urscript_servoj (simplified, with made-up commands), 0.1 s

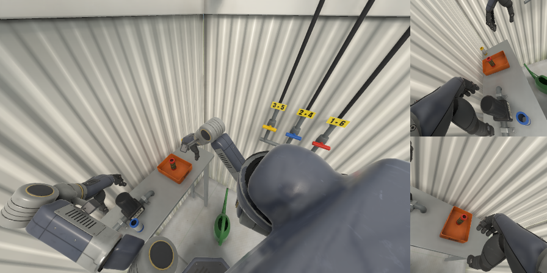R joints 69 33 -54 119 32 -96 5, 441 -309 224, 0 0 -100, 100 -1 0, 60, tips 15 9 124, 21 84 125, 4 85 125, -13 84 122, -28 87 109. L joints -56 52 65 96 -14 -101 -66, 495 24 208, 0 0 -100, -58 82 0, 86, tips 17 4 125, 20 -98 127, 4 -96 126, -13 -96 122, -27 -95 107. Torso joints 705. Base. Camera 94 -61 722, 53 -52 -68, -70 -71 0
right: servoj([1.2124, 0.5685, -0.9450, 2.0722, 0.5608, -1.6773, 0.0951])
right: rq_move(95)
right: set_thumb([0.015, 0.009, 0.124])
right: set_index([0.021, 0.084, 0.125])
right: set_middle([0.004, 0.085, 0.125])
right: set_ring([-0.013, 0.084, 0.122])
right: set_little([-0.028, 0.087, 0.109])
left: servoj([-0.9751, 0.9127, 1.1290, 1.6734, -0.2489, -1.7707, -1.1555])
left: rq_move(26)
left: set_thumb([0.017, 0.004, 0.125])
left: set_index([0.020, -0.098, 0.127])
left: set_middle([0.004, -0.096, 0.126])
left: set_ring([-0.013, -0.096, 0.122])
left: set_little([-0.027, -0.095, 0.107])
set_torso([0.705])
set_base([0.000, 0.000, 0.0000])

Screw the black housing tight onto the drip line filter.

right: servoj([1.2136, 0.5650, -0.9475, 2.0738, 0.5574, -1.6760, 0.0943])
right: set_index([0.021, 0.085, 0.125])
right: set_ring([-0.013, 0.085, 0.122])
left: servoj([-1.0436, 0.8759, 1.1864, 1.9050, -0.2966, -1.8325, -1.0658])
left: rq_move(25)
left: set_thumb([0.015, 0.003, 0.125])
left: set_index([0.021, -0.099, 0.125])
left: set_middle([0.004, -0.097, 0.126])
left: set_little([-0.028, -0.098, 0.106])
set_torso([0.706])
set_base([0.000, 0.000, 0.0001])
